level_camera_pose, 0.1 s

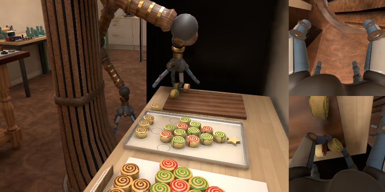R 196 511 1409, 0 100 0, -25 0 97, 48, tips 0 -34 179, 144 0 159, 0 33 179, -143 0 161. L -150 918 1646, -1 100 0, -63 0 -77, 195, tips 0 110 179, 110 0 179, 0 -110 179, -110 0 179. Base. Camera 1442, 0 38 93, 100 0 0
R549628602500600500475500597048t500500500i500500500m500500500r500500500 L463730661499600500437500423195t500500500i500500500m500500500r500500500 B500500500

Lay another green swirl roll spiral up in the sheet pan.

R549627602500600500475500597032t500504499i495500504m500495498r503500502
